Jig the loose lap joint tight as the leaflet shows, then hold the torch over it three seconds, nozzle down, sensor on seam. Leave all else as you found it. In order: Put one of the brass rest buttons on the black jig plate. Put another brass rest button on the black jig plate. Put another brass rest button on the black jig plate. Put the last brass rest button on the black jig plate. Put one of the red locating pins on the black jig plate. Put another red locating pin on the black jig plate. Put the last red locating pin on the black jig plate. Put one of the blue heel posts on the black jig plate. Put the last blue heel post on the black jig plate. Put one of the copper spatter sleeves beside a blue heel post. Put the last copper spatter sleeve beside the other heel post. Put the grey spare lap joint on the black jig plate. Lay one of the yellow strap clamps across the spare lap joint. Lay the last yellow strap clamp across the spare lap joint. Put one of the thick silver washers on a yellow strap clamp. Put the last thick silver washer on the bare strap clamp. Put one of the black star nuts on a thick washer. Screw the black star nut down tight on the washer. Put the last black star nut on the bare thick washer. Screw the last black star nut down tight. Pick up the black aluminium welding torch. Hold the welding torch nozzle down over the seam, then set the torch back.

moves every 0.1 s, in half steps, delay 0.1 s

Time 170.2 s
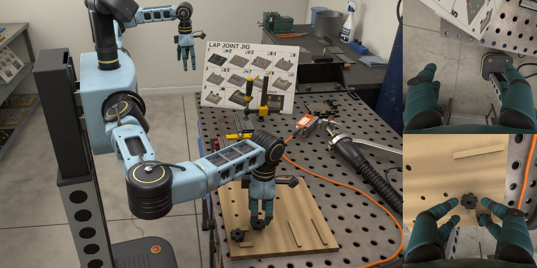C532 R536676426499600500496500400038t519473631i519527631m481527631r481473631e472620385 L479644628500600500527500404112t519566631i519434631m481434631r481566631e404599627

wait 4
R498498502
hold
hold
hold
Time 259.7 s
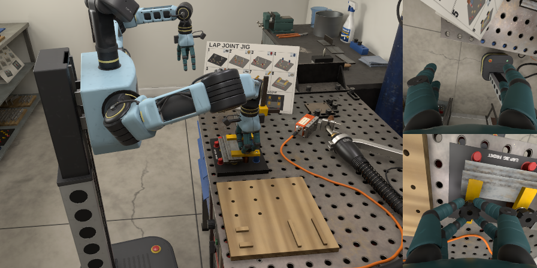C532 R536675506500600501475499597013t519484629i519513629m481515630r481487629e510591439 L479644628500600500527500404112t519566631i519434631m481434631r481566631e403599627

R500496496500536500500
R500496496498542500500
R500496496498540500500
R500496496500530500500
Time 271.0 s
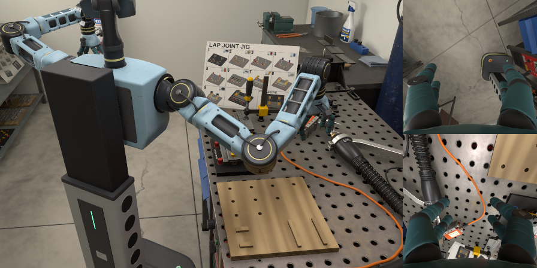C532 R587653496514599509404516477069t519457631i519543631m481543631r481458631e536639443 L375644629500600500590500455112t519566631i519434631m481434631r481566631e325599573

R495500470500506500500e485502483 B500499510
R495498470e487496483 B501499509
R495498474500504500500 B501499508
R497500478 B500499507
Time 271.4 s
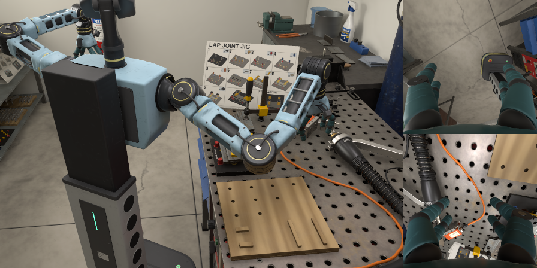C532 R587653495514599509404516477069t519457631i519543631m481543631r481458631e536640444 L372644627500600500591500458112t519566631i519434631m481434631r481566631e323599570

R497500482500504500500 B500500506
R497500482 B500500505
R497498486 B500500504
R498498490500502500500 B500499503
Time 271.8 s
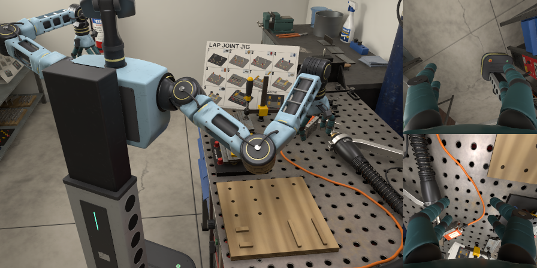C532 R587653495514599509404516477069t519457631i519543631m481543631r481458631e535640444 L370644627500600500592500460112t519566631i519434631m481434631r481566631e322599568

R498500492
hold
hold
hold
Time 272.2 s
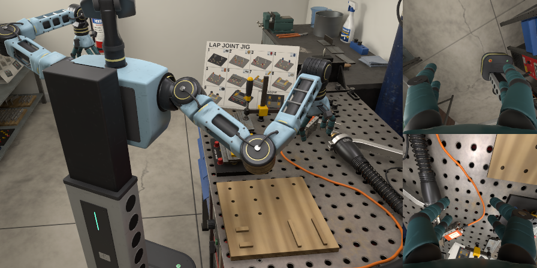C532 R588653495514599509404515477069t519457631i519543631m481543631r481458631e535641444 L370644626500600500592500460112t519566631i519434631m481434631r481566631e322599567

hold
R512492499
R530488497e514472503
R556498499e520456503
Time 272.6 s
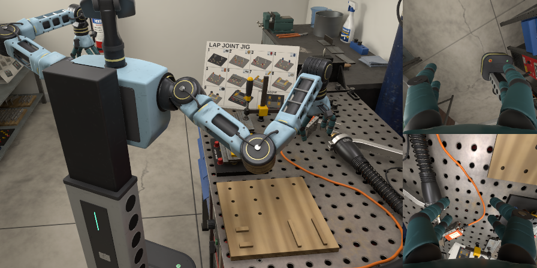C532 R589652494514599509404515478069t519457631i519543631m481543631r481458631e535640444 L370644626500600500592500460112t519566631i519434631m481434631r481566631e322599568

R580514500e522444503
R602530499e529438513
R616540499502500498500
R626546498
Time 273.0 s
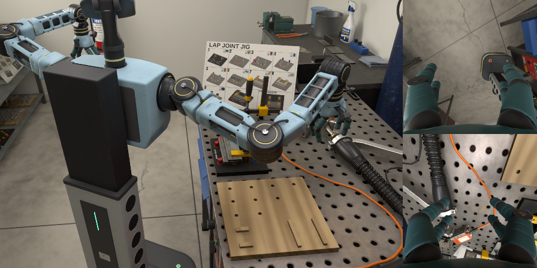C532 R603655495512599509404514477069t519457631i519543631m481543631r481458631e540631445 L370644626500600500592500460112t519566631i519434631m481434631r481566631e322599568

R628548498
R624548498
R612548497500500496500
R586548496500500494500
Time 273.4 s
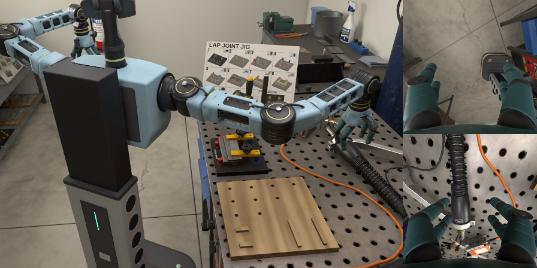C532 R624664495511599510404513477069t519457631i519543631m481543631r481457631e548623456 L370644626500600500592500460112t519566631i519434631m481434631r481566631e322599567

R558544497
R530530495
hold
hold
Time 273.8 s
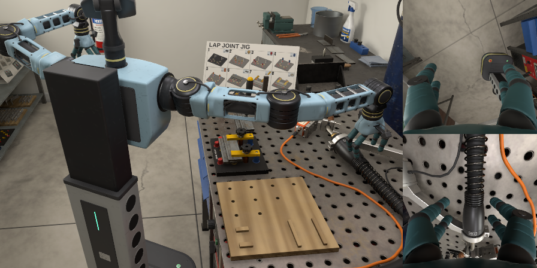C532 R634671495513599510404515477069t519457631i519543631m481543631r481457631e553618468 L370644626500600500592500460112t519566631i519434631m481434631r481566631e322599567

R500500498
hold
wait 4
R496498500
hold
